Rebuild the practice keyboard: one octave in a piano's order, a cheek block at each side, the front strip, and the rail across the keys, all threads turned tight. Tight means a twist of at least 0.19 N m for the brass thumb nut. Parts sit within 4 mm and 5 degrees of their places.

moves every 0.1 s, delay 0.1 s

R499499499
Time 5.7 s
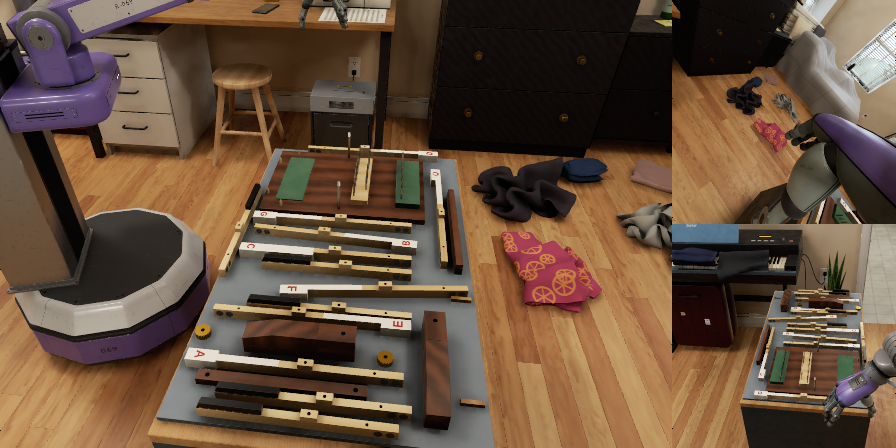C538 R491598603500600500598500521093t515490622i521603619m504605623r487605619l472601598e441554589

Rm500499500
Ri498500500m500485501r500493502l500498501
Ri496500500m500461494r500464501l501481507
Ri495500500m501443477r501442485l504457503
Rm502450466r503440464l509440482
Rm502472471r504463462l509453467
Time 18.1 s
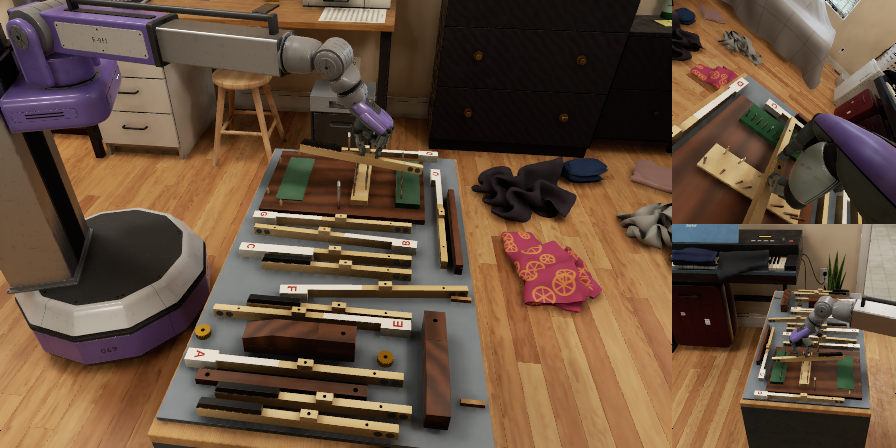C538 R520638495488599504598512485002t516531622i517564623m507533570r492529564l483531557e475585503

R496504501499500493500t504520492
R496505500499500493500
R496505501499500493500
R497505501499500495500
R498504500
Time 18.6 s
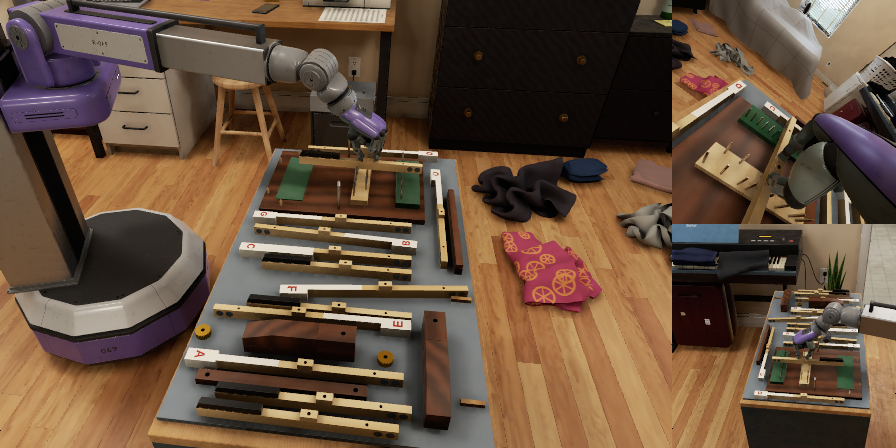C538 R518641495500600502599500485002t517531622i517564623m507533570r492529564l483531557e467590504

R499504500500500499500
R500504500
R500505500
R499505500
R499505500
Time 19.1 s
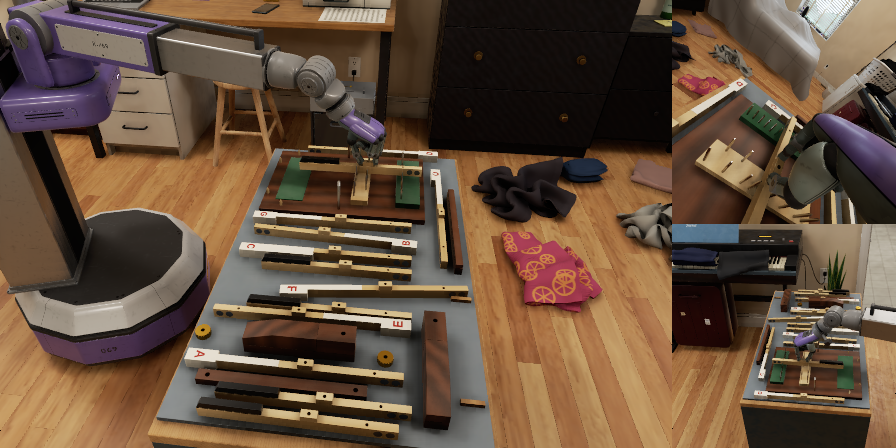C538 R518644495502600502599499485002t517531622i517564623m507533570r492529564l483531557e466593504

R499505500
R499505501
R499504501
hold
hold
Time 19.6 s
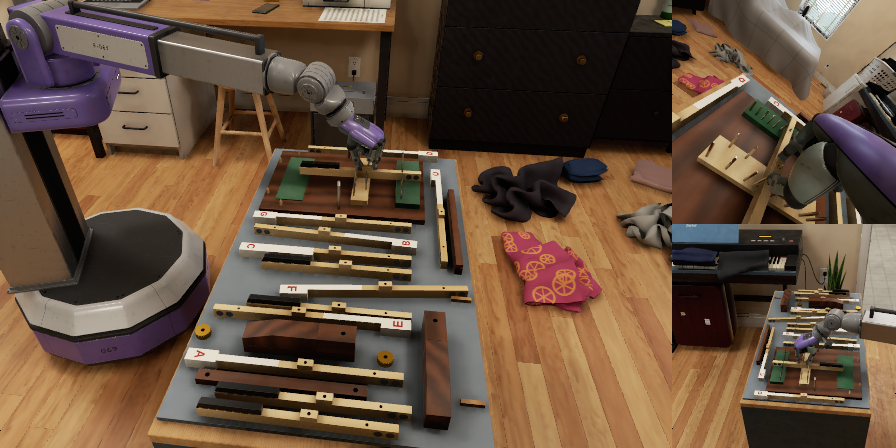C538 R518647495502600502599499485002t517531622i517564623m507533570r492529564l483531557e466596505

R500499500
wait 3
R499499500t501510497i501489498
Rt500501500i500501500r500499500
Rt500499500r500500501
Rr500501500
Rt500499500i500501500r500500499
Rr500500499
Rt501495500i500505500m500500501r499500500
Rt500494500i499504500m500501508r500500505l500500502
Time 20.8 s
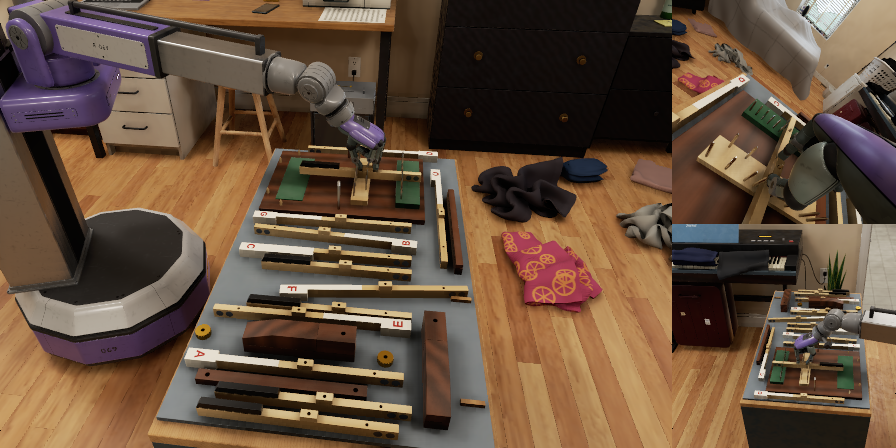C538 R518647495502600502599499485006t516529622i517567623m507533570r492529565l483531557e466596504

Rt499494500m499501511r500499506l500500509
Rt498495500m500501506r499501509l500500506
Ri499500500m500501503r499502508l500501508
Rt498498500m500501503
R499495500r500501503l500501506
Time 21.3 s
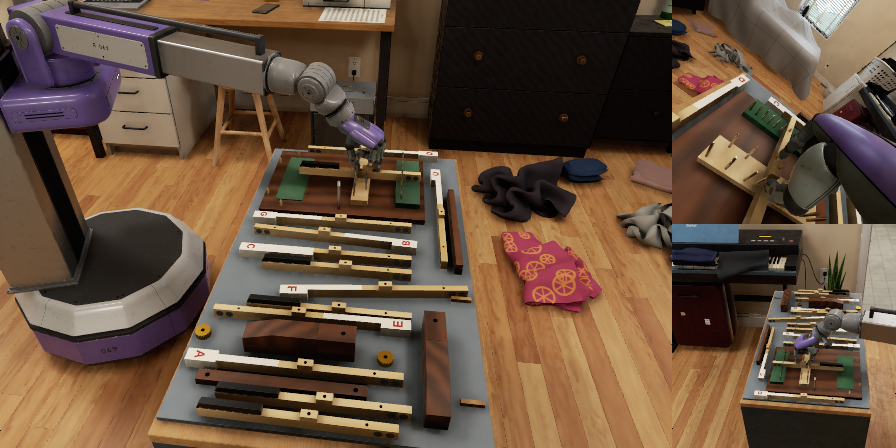C538 R518647495502600502599499485015t516523622i516571623m507534579r491530574l483531564e466596504

R499488500t499500500m500501503r500501502l500501502
R499479500t500502500m500501503l500501502
R499471500m500501503l500501502
R500464500m499501503
R499460500m499501503
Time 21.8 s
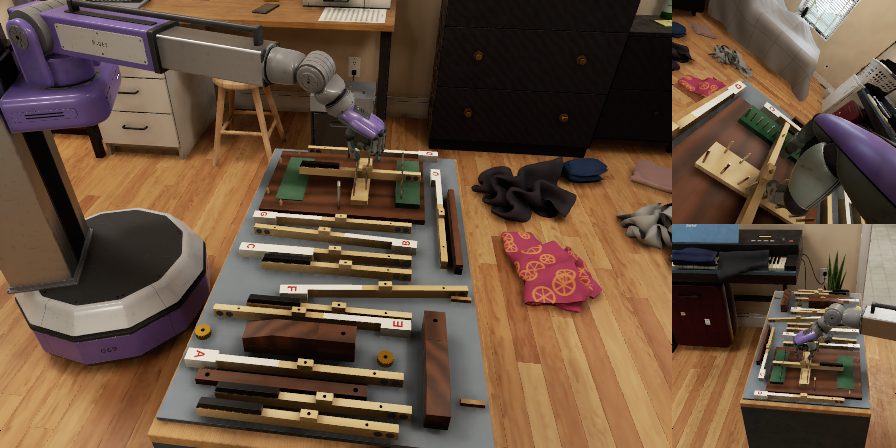C538 R518640495502600502599499485014t515523622i515571623m507535584r491531578l482532569e466589505

R499467500t500501500m500501502l500500501
R499483500
hold
hold
hold
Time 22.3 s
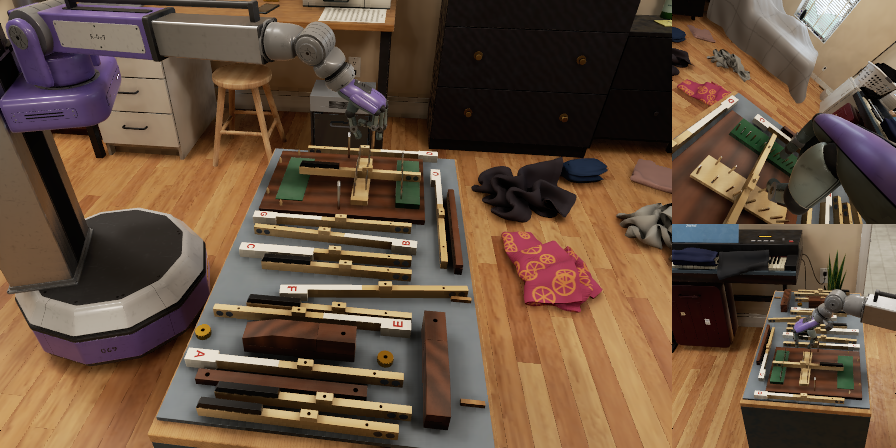C538 R518627495502600502599499485014t515524622i515571623m506536587r491532579l482532570e466579504

hold
B502498498
B508491492
B515482483
R501501499 B523472474
B530464467
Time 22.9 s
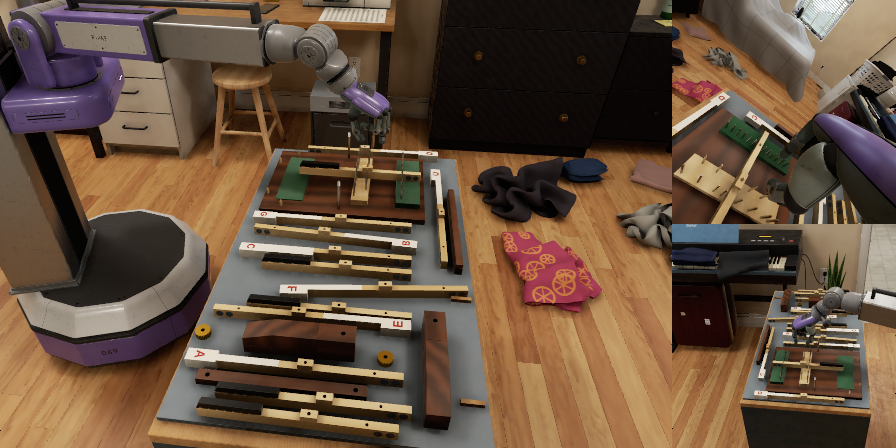C538 R520627487502600502598498482014t515524622i515571623m506536587r491532579l482532570e468579498

B535457461
B538453457
B540451455
B540451455
B538452456
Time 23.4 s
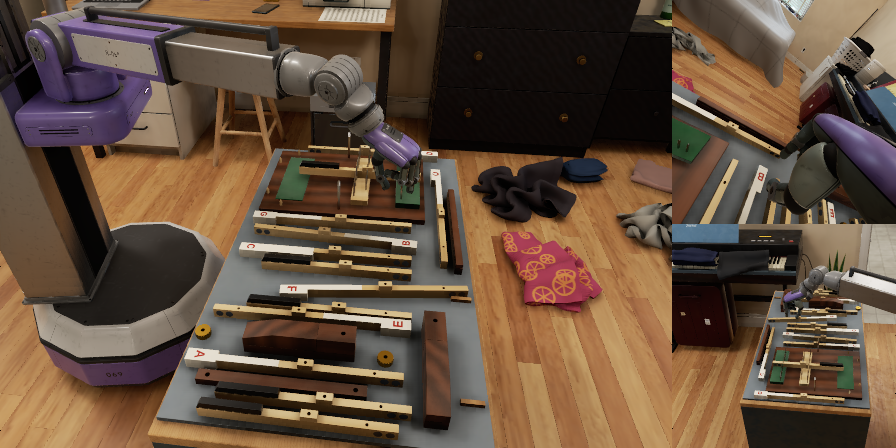C538 R530627437502600502595499468014t515525622i515571623m506536587r491532579l482532570e480579455

B535456460
B531462465
B524471473
B518479480
B510489489
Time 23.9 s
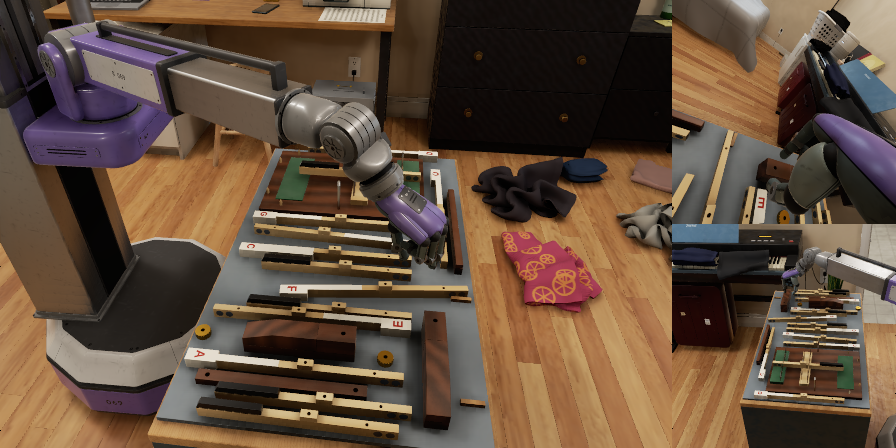C538 R532628389502600502589499455014t515525622i515571623m506536587r491532579l482532570e485579414

hold
hold
hold
hold
hold
